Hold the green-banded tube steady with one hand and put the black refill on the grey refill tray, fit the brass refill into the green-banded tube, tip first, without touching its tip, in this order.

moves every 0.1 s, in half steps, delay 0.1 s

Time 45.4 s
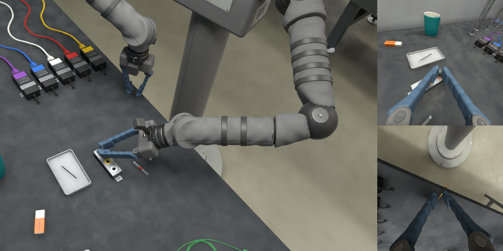C551 R496728463500600500597500477014e432616488 L477719396413550499499500600005e612660395

R493532514502484501500e501520496
R493532514504488501500e499522497
hold
hold
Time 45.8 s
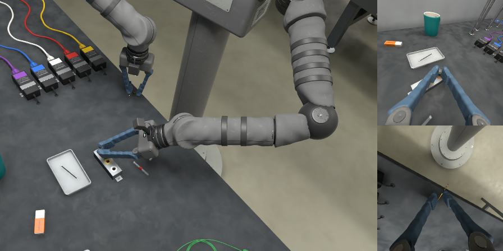C551 R496728463501600500599499485014e432616488 L477719396413550499499500600005e612660395

hold
hold
R495520507504498501504
R497506501
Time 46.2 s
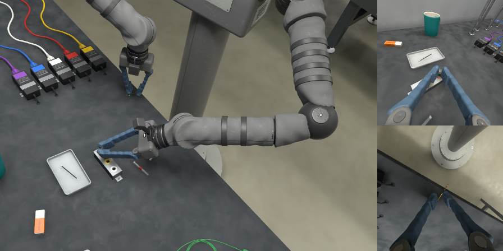C551 R496728463501600500599499486014e431616488 L477719396413550499499500600005e612660395

R498496499
R499488497501502503500
R500474500496508505500
R507464505493516508500
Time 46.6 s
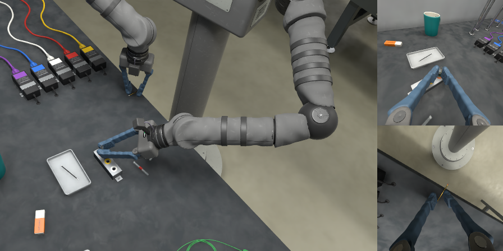C551 R496728463500600502599500486018e432614487 L477719396413550499499500600005e612659395

R515464512484532513500
R521472518479546518500
R527484525473556520500
R530492528470562519500
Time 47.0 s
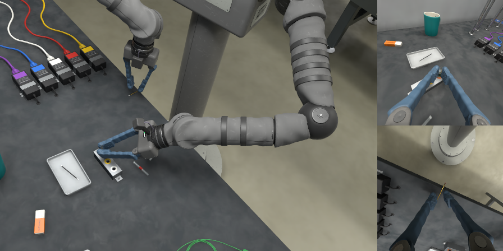C551 R498722465492600494595506468018e436612484 L477719396413550499499500600005e612659395

R528502528466562517500
R528508523463560514500
R521514518466552511500
R515516512471542509500
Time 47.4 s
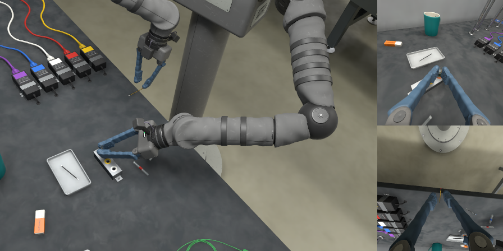C551 R502723469479596481578505438018e446619474 L477719396413550499499500600005e612659395

R509512505482526504500
R504506501490514503500
hold
R500500500
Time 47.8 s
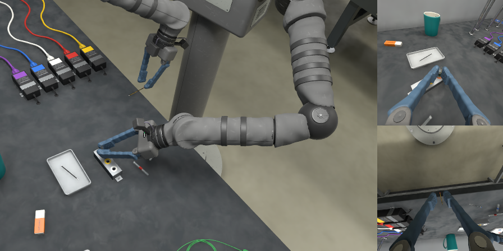C551 R504724470473593475568500427018e451622470 L477719396413550499499500600005e612659395

hold
hold
R498512499500498500495
R495524496
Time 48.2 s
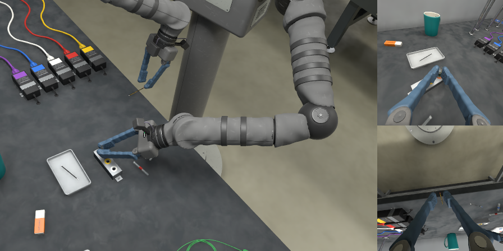C551 R504725470473593475568500426018e451622470 L477719396413550499499500600005e612659395

R493532495
R491532495
R492524497
hold
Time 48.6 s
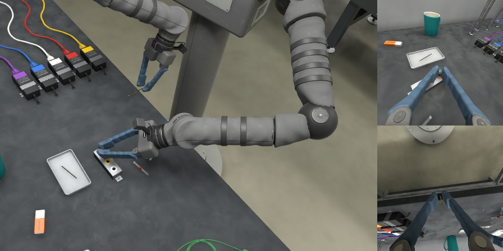C551 R503730469473593475568500427013e451625470 L477719396413550499499500600005e612659395

hold
R500502500500500500487
hold
hold
hold
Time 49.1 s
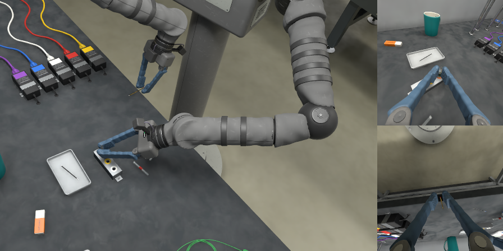C551 R502730469473593475568500427011e451626470 L477719396413550499499500600005e612659395

hold
hold
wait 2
R497474490e486482508
R493448478500502496500
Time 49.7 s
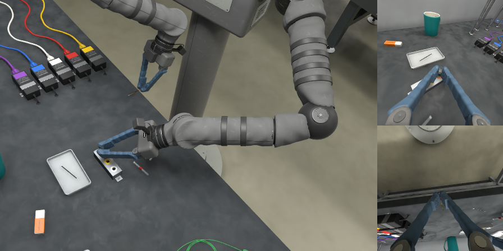C551 R502730469473593475568500427001e451625470 L477719396413550499499500600005e612659395

R487430459495510479500
R484426441490518458500
R479428424488526440500
R474430409490530430500
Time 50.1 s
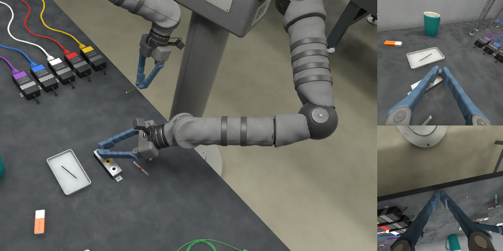C551 R500719461487596474561487422001e434620484 L477719396413550499499500600005e613659395

R471430395491534426500
R466432385494534425500
R461434375499534423500
R457438369503534422500
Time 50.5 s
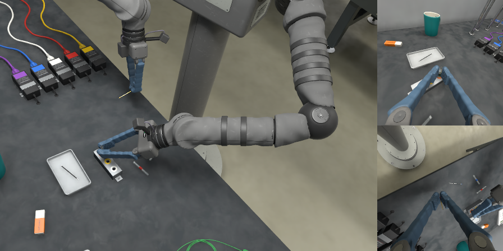C551 R496708445520594471536466413001e417624509 L477719396413550499499500600005e613659395

R456440364508532422500
R456444364512532421500
R458450367514528422500
R460456372518526422500
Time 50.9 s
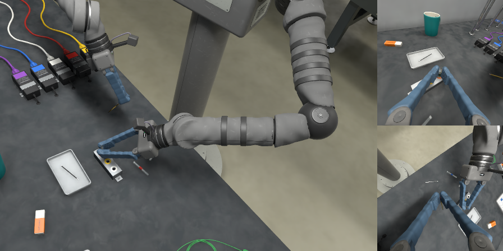C551 R489699424552581471505464407001e416633514 L477719396413550499499500600005e612659395

R464462380522524423500
R468468390528520425500
R472476402532516426500
R478486415533512429500
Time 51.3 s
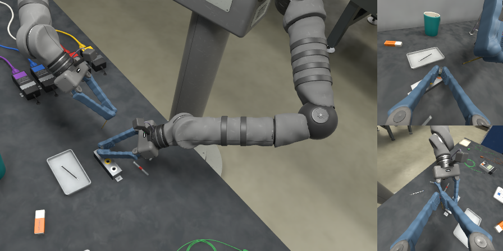C551 R483694405577558475483481403001e422644504 L477719396413550499499500600005e612660395

R481500431528510442500
R486510446520506458500
R491512467511504476500
hold
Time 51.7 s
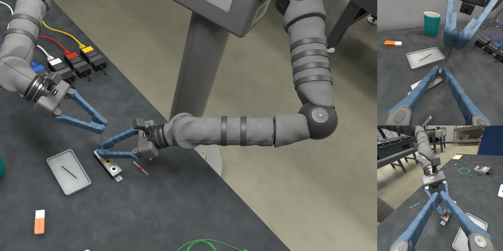C551 R480694396589539478476498403001e431650493 L477719396413550499499500600005e612660395

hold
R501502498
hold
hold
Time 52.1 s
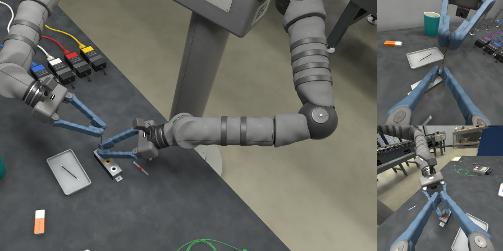C551 R480695395590537477476500403001e434652490 L477719396413550499499500600005e612659395

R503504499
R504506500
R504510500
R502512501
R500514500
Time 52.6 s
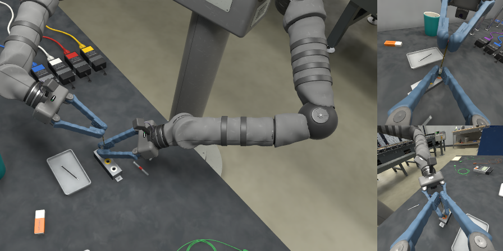C551 R481696395590537478476500403001e435653490 L477719396413550499499500600005e612659395

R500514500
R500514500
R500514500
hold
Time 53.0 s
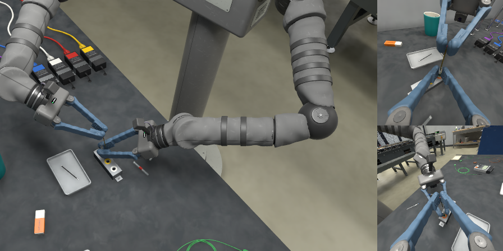C551 R481698395590537478476500403001e436654490 L477719396413550499499500600005e612659395

R500506500
hold
hold
R500490500
R500480500
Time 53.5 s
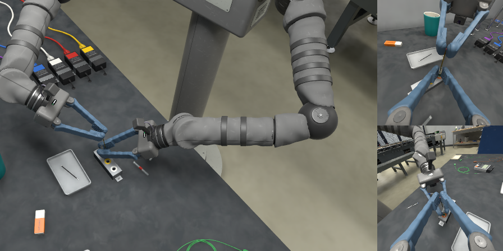C551 R481699395590537477476500403001e436654489 L477719396413550499499500600005e612659395

R498476499502500507500
R496480499503500514500
R496488500506500519500
R496494500507500522500
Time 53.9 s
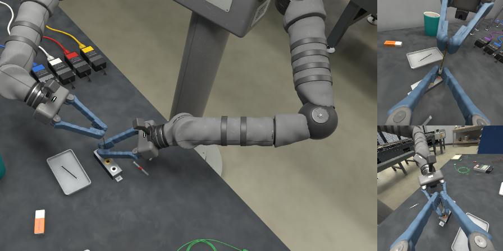C551 R480696395589541478476500403001e434650490 L477719396413550499499500600005e612659395

R497496501505500517500
hold
hold
hold
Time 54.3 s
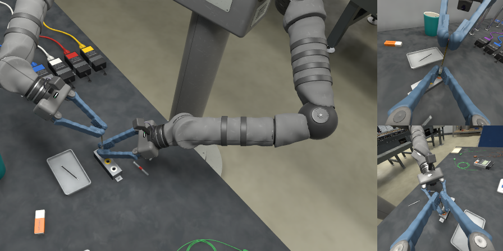C551 R480695395585549479476501403001e432647491 L477719396413550499499500600005e612659395

hold
R500504500
R500506500
R500510500
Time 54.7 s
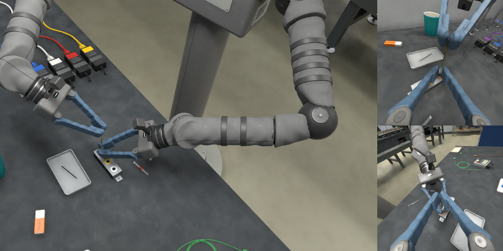C551 R480695395585549479476500403001e432647490 L477719396413550499499500600005e612659395

R500510500
R500512500
R500512500
R500514500
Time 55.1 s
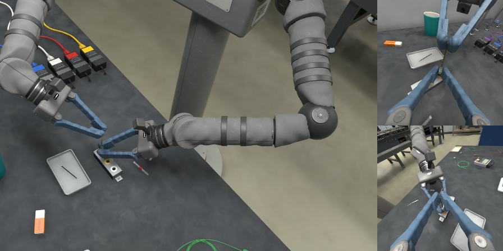C551 R480697395585549479476501403001e433648490 L477719396413550499499500600005e612659395

R500514500
R500512500
hold
hold
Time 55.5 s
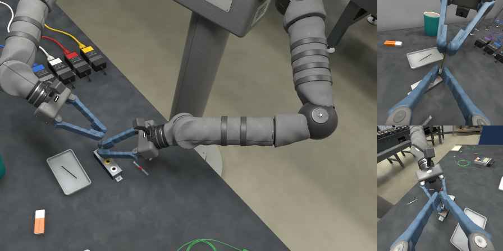C551 R480699395585549479476501403001e433649490 L477719396413550499499500600005e612659395

hold
hold
R500512500
R500526500
R500538500
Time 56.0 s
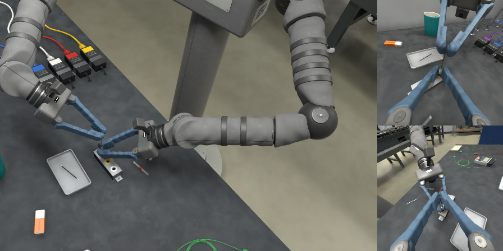C551 R480701395585549479476501403001e434650490 L477719396413550499499500600005e612659395

R501542498
R501540498
R500538500
R500532500
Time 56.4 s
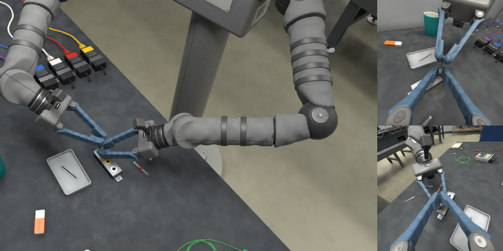C551 R480707395585549479476501403001e436653488 L477719396413550499499500600005e612659395

R500526500501500503510
R500516500501500503508
R500510500
R500504500500500500500
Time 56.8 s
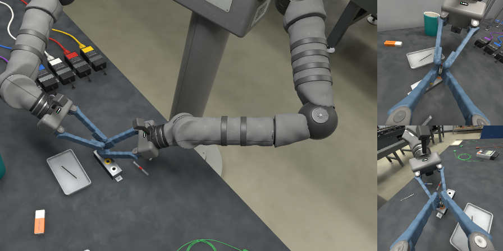C551 R480710395584549479476501403013e437654488 L477719396413550499499500600005e612659395

R500502500
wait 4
L500500500500500500518
hold
hold
